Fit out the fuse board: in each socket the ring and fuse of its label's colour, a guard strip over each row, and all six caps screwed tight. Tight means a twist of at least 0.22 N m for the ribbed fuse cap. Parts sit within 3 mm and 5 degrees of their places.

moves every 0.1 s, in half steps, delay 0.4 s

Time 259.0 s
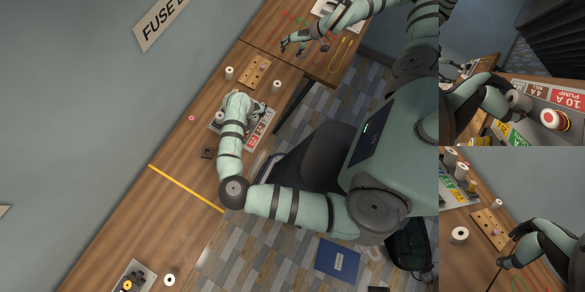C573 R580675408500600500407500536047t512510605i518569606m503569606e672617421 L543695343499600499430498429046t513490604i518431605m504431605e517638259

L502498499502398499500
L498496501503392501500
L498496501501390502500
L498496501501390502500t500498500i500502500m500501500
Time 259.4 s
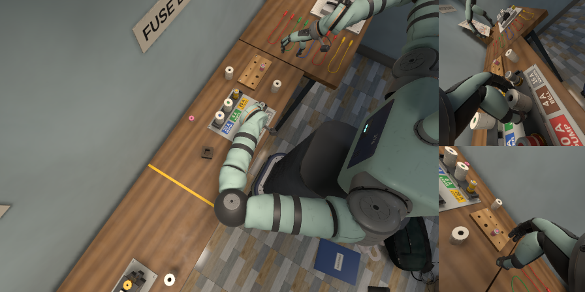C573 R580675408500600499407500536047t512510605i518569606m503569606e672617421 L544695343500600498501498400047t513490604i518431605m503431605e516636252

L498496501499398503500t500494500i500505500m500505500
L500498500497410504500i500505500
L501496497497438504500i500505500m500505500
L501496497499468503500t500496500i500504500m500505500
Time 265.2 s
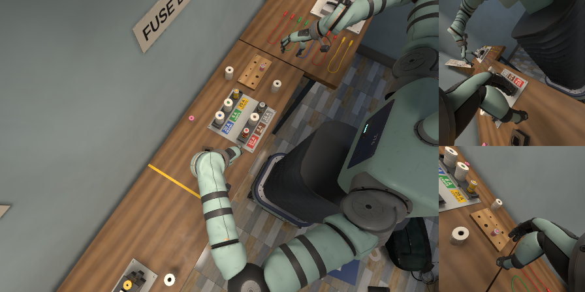C573 R580675408500600500407500536047t512510605i518569606m503569606e672617421 L514680288500600500436500423047t513491605i518430606m503431605e525622209

L455498411498464501500
L456498412500464500500
L456498412500462500500
L456496412498462501500
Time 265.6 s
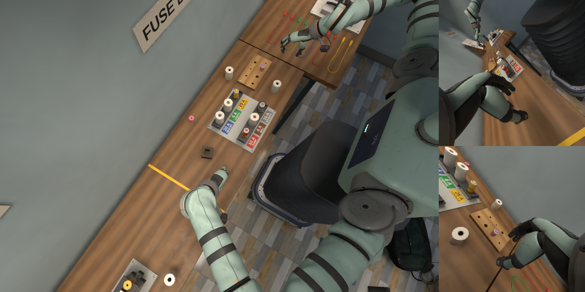C573 R580675408500600500407500536047t512510605i518569606m503569606e672617421 L504680268500600500461500408047t513491605i518430606m503431605e536615196

L458496412498464501500
L469498433498474501500
L480498458498484501500
L488498473500488500500
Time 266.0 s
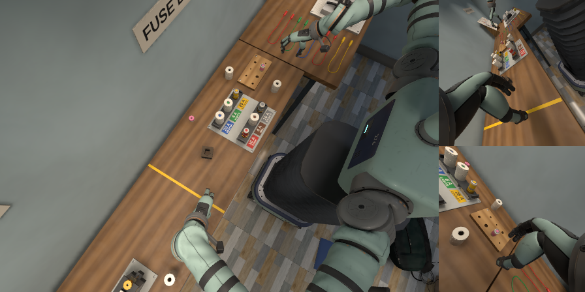C573 R580675408500600500407500536047t512510605i518569606m503569606e672617421 L494680249500600500488500401047t513491605i518430606m503431605e544609190

L490498476500490500500
L489496474500488500500e509514491
L488496473500488500500e510516490
L484496461500484500500e510520488
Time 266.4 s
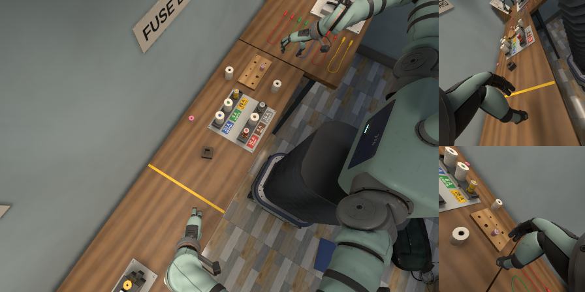C573 R580675408500600500407500536047t512510605i518569606m503569606e672617421 L490681240500600500500500400047t513491605i518430606m503431605e547607188

L473496440499476503500e512522484
L463498418499468503500e514522484
L458498412500464500500e515528485
L456498412500462500500e510542485
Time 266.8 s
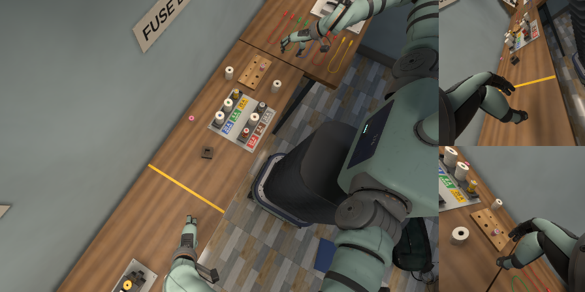C573 R580675408500600500407500536047t512510605i518569606m503569606e672617421 L486680233501600500510500401047t513491605i518430606m503431605e548609186

L456498412500462500500e507552487
L459504413498464501500e502556492
Re498500501 L464522424498466501500e498564496
L473538444498468501500e498566501
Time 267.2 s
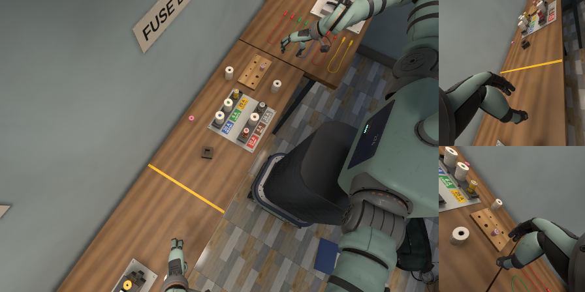C573 R580675408500600500407500536047t512510605i518569606m503569606e672617421 L475680212501600500539500408047t513491605i518430606m503431605e551616183

L483546468498474501500e499554503
L493542488498482501500e501538502
L500530500499490503500
L502520504
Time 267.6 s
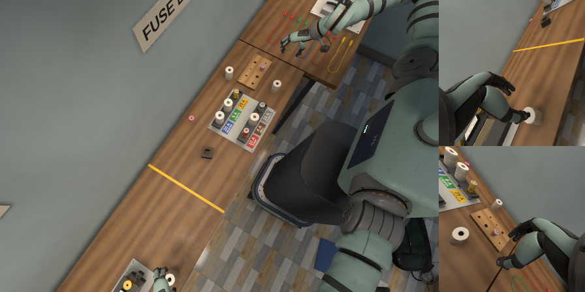C573 R580675408500600500407500536047t512510605i518569606m503569606e672617421 L468687197501600500561500421047t513491605i518430606m503431605e551629182

L502514504
L501510502
hold
hold
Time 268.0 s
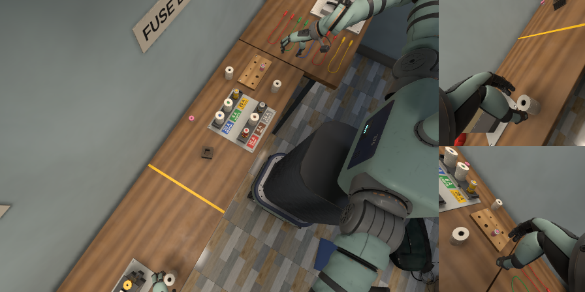C573 R580675408500600500407500536047t512510605i518569606m503569606e672617421 L467694196500600500566500425047t513491605i518430606m503431605e552636182

hold
hold
hold
hold
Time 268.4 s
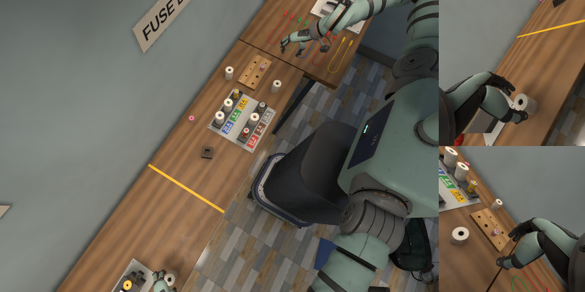C573 R580675408500600500407500536047t512510605i518569606m503569606e672617421 L467695197500600500566500425047t513491605i518430606m503431605e551637182

hold
L504496503
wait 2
L503504501
L504514503
L504522503
L503526501t500497500i500502500m500503500
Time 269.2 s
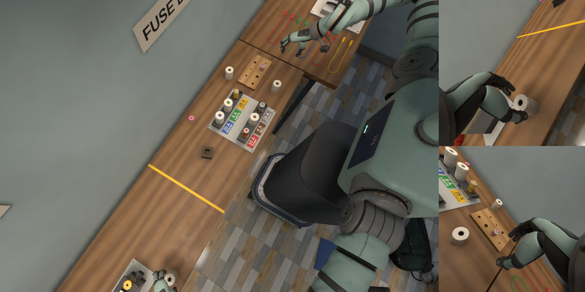C573 R580675408500600500407500536047t512510605i518569606m503569606e672617421 L467695197500600500566500425047t513491605i518430606m503431605e552637182

L503520501t500495500i500505500m500505500
L503512501m500505500
L503504501t500496500i500505500m500505500
Lt500496500i500506500m500505500
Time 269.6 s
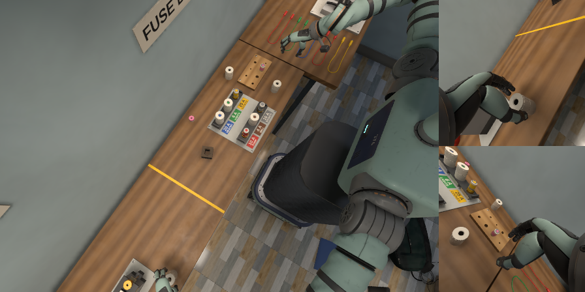C573 R580675408500600500407500536047t512510605i518569606m503569606e672617421 L467700197500600500566500425047t513490605i518431606m503431605e551640183

Lt500496500i500506500m500505500
Lt500496500i500506500m500505500
Lt499500500i500506500m500503500
Lt500494499i500504499m500502499
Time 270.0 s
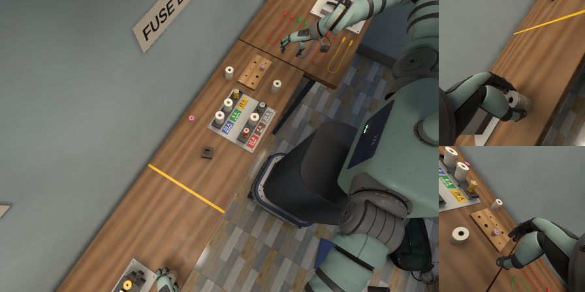C573 R580675408500600500407500536047t512510605i518569606m503569606e672617421 L467702197500600500566500425034t513485605i518438606m503438605e551642184

Lt501484496i500509497m500504498
Lt502475493i499513496m500506498
Lt502475492i499514495m501507497
Lt502478494i499514496m501508498e499516503
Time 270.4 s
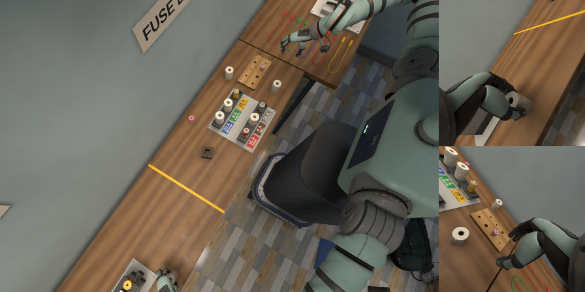C573 R580675408500600500407500536047t512510605i518569606m503569606e672617421 L467702197500600500566500425031t513485605i518442606m503441606e551642184

Lt502483496i499511497m501507498e504536507
L503496501e503544510
Le503546514
L503488501e501532511
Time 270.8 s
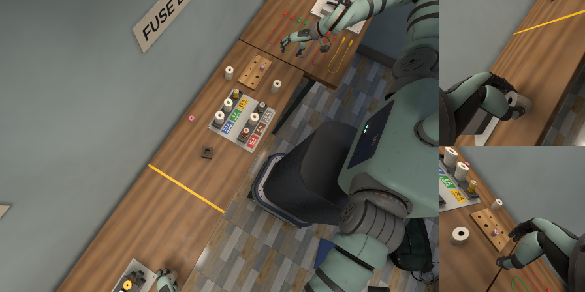C573 R580675408500600500407500536047t512510605i518569606m503569606e672617421 L467702197500600500566500425028t513482604i518442605m503440605e551643184

L503474501500498500500e500506500
L506454508500496500500
L513428520500494500500
L523422544500492500500t501481495i500512497
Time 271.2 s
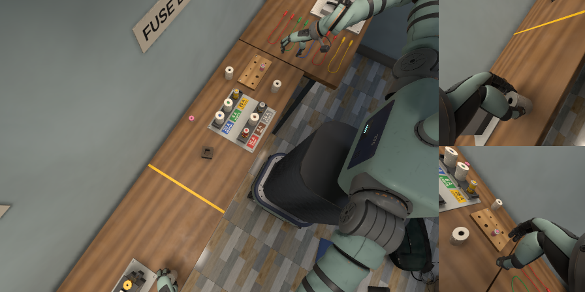C573 R580675408500600500407500536047t512510605i518569606m503569606e672617421 L467701197500600500566500425028t513482604i518442605m503441605e553652186

L537438571500490500500t502479494i500513496m500508497
L549460587500490500500t502476493i499515496m500509497
L552476594502490499500
L552486597502490499500
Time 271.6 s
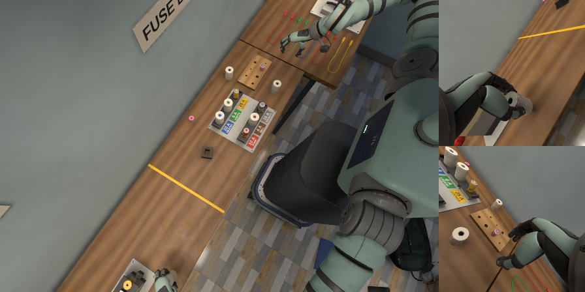C573 R580675408500600500407500536047t512510605i518569606m503569606e672617421 L471687204500600500570500429028t513482604i518442605m503441605e557645181

L552490599502490499500i499515495
L552490599502492499500
L552488599502492499500
L552488599502490499500e476476510
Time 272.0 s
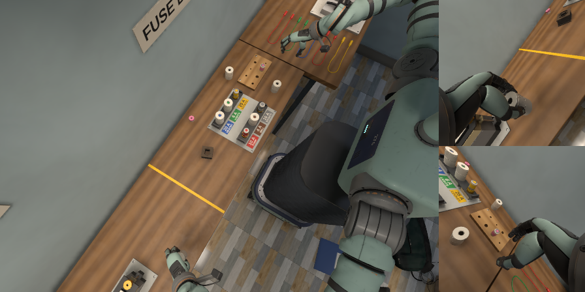C573 R580675408500600500407500536047t512510605i518569606m503569606e672617421 L480683222500600499575500434027t513482604i518443605m503441605e563637176

L552488599502490499500
L552488599502490499500
Re498502501 L552490597502490499500e445482534
L552488597502490499500e442516540
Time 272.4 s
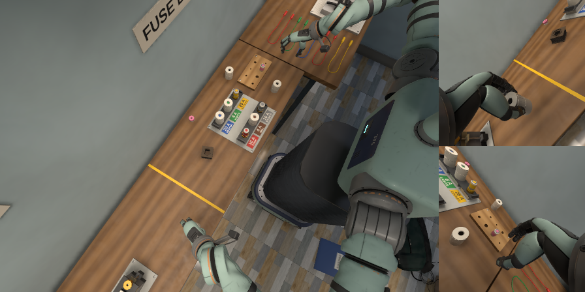C573 R580675408500600500407500536047t512510605i518569606m503569606e672617421 L491681244500600499580499440027t513482604i518443605m503441605e560630177

L551488595502490499500e436552550
L552488597502490499500e430570564
L552486599502490499500e427572584
L552488597500490500500e427566602
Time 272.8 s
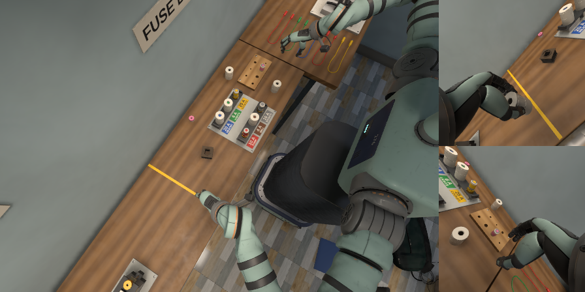C573 R580675408500600500407500536047t512510605i518569606m503569606e672617422 L504680268500600499585499447027t513482604i518443605m503441605e548628184

L552486597501492502500
L552486597501492502500
L552486597500490500500
L551486595502490499500e452490636
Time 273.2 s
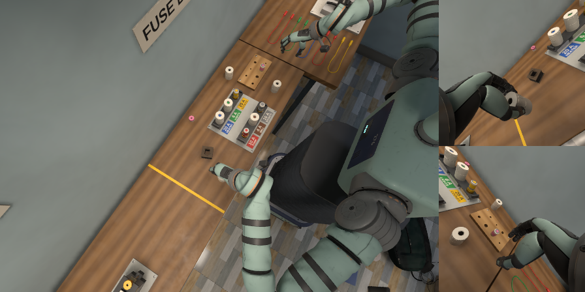C573 R580675408500600500407500536047t512510605i518569606m503569606e672617421 L514678287500600500588499453027t513482604i518443605m503441605e532643202

L551486595502490499500e463478635
L547488588502490499500e478474629
L543488577500492500500e491474611
L533498557502494499500e503486582
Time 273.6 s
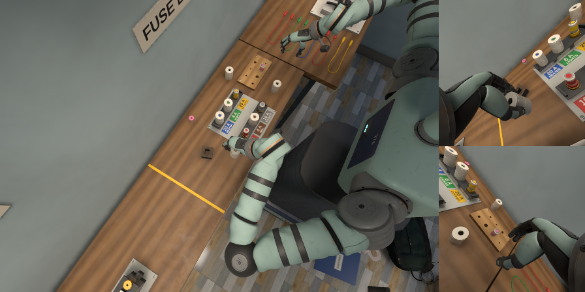C573 R580675408500600500407500536047t512510605i518569606m503569606e672617421 L526676312500600500592500460027t513482604i518443605m503441605e520646231

L521512534502494499500e507506548
L512520514502496499500
L504520503t501479494i499512497m501508498
L501516497t501483495i499510497m501506498
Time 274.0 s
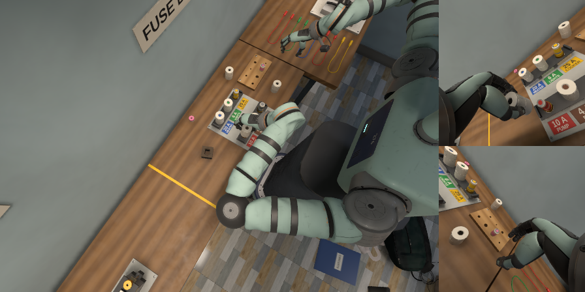C573 R580675409500600500407500536047t512510605i518569606m503569606e672617421 L534675328500600499594500466027t513482604i518443605m503441605e517640255

L501514497
L501508497t501483496m501507498
hold
L503498496
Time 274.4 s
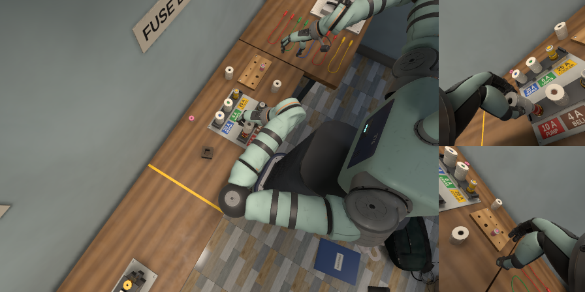C573 R580675408500600500407500536047t512510605i518569606m503569606e672617421 L535680329500600500594500467028t513482604i518443605m503441605e518644258

hold
hold
hold
hold
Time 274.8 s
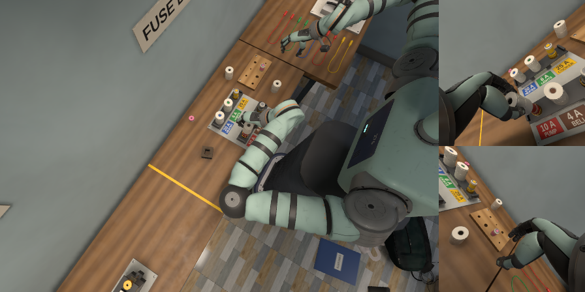C573 R580675408500600500407500536047t512510605i518569606m503569606e672617421 L535681329500600500594500467028t513483604i518443605m503441605e519645258

hold
L500498496
hold
hold
hold
L501496497
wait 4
L500506500
L499518503
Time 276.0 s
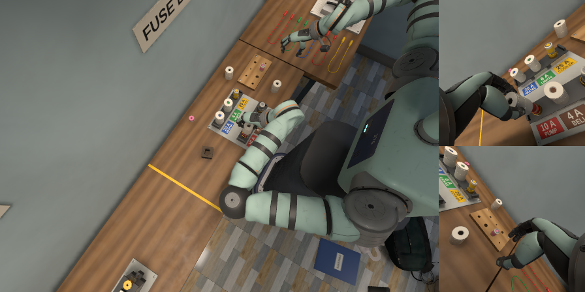C573 R580675408500600500407500536047t512510605i518569606m503569606e672617421 L535681329500600500594500467028t513483604i518443605m503441605e519646257

L500532500
L501540497
L501536497e514538493
L501526497e512530493
L501516497
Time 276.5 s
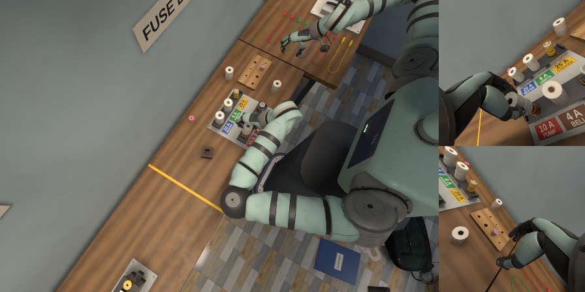C573 R580675409500600500407500536047t512510605i518569606m503569606e672617421 L535686330500600500594500467028t513483604i518443605m503441605e520649257

L501508497
L501504497
hold
Lt501479494i499511497
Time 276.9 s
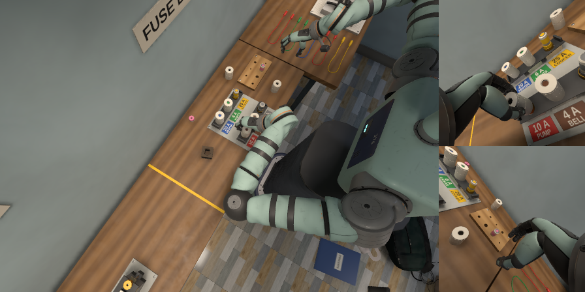C573 R580675408500600500407500536047t512510605i518569606m503569606e672617421 L534692330500600500594500467028t513483604i518443605m503441605e522655255

Lt501477493i499513496m501507497
Lt502474492i499514496m501508497
L501498497501506502500
L501498497501516502500
L503498496500540500500t501475492
L503498496499564498500
